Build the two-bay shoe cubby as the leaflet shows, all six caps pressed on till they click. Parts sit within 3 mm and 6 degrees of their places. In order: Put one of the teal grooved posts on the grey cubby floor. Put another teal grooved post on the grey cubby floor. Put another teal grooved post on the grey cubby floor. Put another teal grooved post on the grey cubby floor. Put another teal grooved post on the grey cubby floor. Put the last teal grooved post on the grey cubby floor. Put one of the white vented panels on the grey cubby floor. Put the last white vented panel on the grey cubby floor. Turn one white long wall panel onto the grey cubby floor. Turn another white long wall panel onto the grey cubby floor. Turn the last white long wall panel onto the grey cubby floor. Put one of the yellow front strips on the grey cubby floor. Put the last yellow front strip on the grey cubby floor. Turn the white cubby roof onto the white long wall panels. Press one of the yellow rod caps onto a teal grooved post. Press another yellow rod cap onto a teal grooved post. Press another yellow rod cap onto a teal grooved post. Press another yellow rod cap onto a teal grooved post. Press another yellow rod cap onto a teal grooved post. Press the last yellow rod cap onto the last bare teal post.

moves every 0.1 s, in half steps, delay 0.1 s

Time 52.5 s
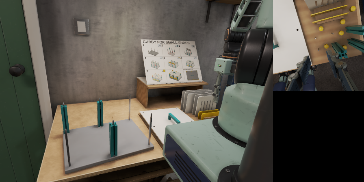C519 R611565432500600500595500533044e593434371

R567512500
R543508499
R518502501
hold
hold
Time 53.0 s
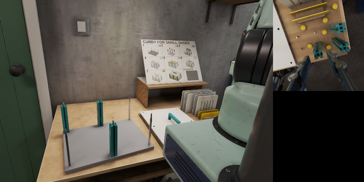C519 R621566432501600500595499532044e598437372

R500500500
R500508500
R497522500501502502500
R497534500
R499540498500500500500
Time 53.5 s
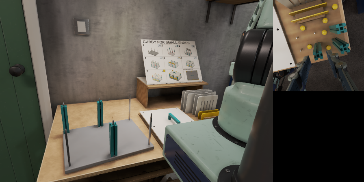C519 R621569432500600501595500532044e599439374

R499538498
R499536498
R500528500
hold
hold
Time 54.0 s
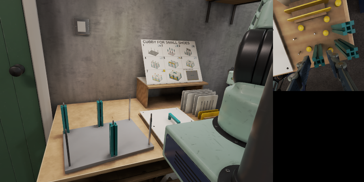C519 R621579432500600500595499532044e601443378

R500498500500500500460
R500500500500500500460
R500500500500500500460
R500500500500500500466
hold
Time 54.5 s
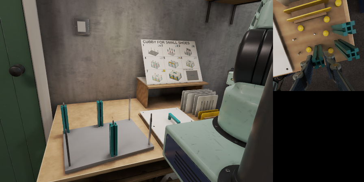C519 R621578432501600500595499532023e601443378

hold
R500496500
R500474500
R496448498e490474472
R477432500e478464466
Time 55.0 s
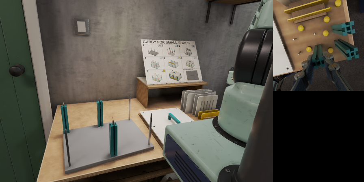C519 R621573432501600500595499532023e600440375

R453428505
R425440509
R406454512498498501500
R399466512498496501500
R396468512
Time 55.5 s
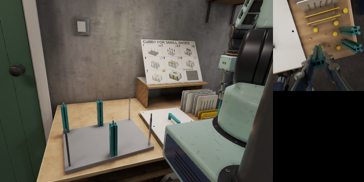C519 R600558435501600501594499533023e587431369

R396470512500498500500
R398470513500496500500
R396472512
R394472512500496503500
R396474512
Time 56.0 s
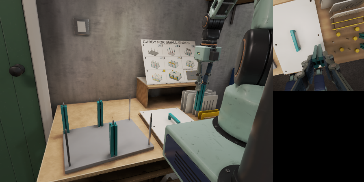C519 R574551438501600500594499535023e575427368

R396472512500496500500
R395474513500496500500
R395476513e475504510
R395476513500496503500
R394474512
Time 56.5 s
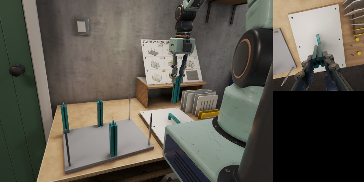C519 R546544441501600500592499538023e566428371

R394476512500498500500
R392478513500496500500
R393478514
R398480513501498502500
R396480512501498502500
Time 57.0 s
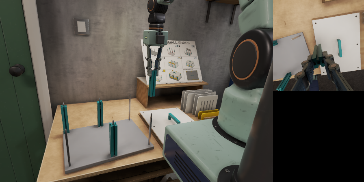C519 R517537445500600500591500541023e556432377

R404484511501498502500
R422492509501498502500
R445498506
R473500504
hold
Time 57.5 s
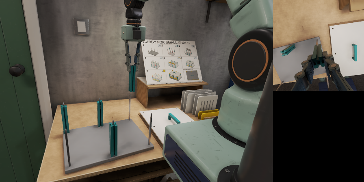C519 R495534448500600501591499542023e547437382

hold
hold
R500508500
R502518499
R502524499
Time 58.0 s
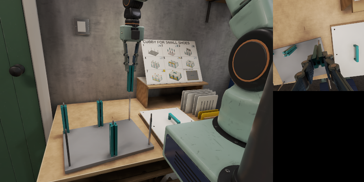C519 R495536448500600501591500542023e547437383

R500524500
R500526500
R500528500
R499534498
R499542498e499516518
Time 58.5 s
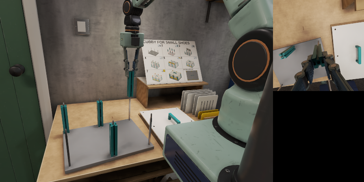C519 R496543448500600501591500542023e546439385

R500558500
R500572500
R500578500
R500580500
R500576500
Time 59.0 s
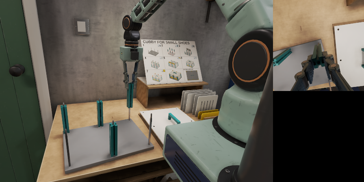C519 R495561448500600501591500542023e544446392

R500566500
R500552500
R500538500
R500520500
hold
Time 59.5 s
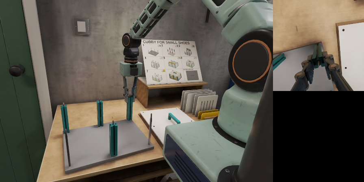C519 R495576448500600501591500542023e541452396

hold
R500502500500500500521
hold
hold
hold
